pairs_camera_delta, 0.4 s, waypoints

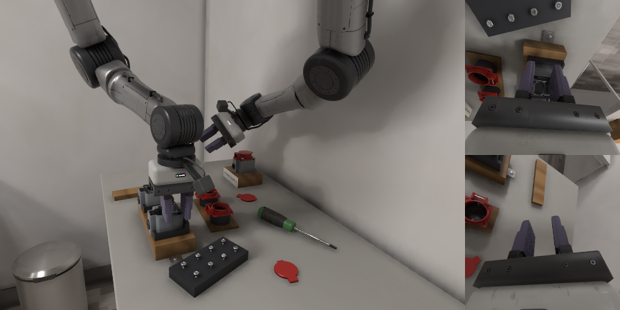R -75 -36 844, -83 56 2, -52 -78 33, 30. L -110 111 567, -6 96 29, -90 7 -43, 26. Base. Camera 372, 4 -95 -30

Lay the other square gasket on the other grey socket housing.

R: position x=+0 y=+0 z=+0 rotation rx=+0.3 ry=-0.1 rz=+0.0 | L: position x=+1 y=+0 z=+0 rotation rx=+0.0 ry=-0.2 rz=+0.1 grip=+44 | base forward=+0 left=+0 turn_left=+0.0
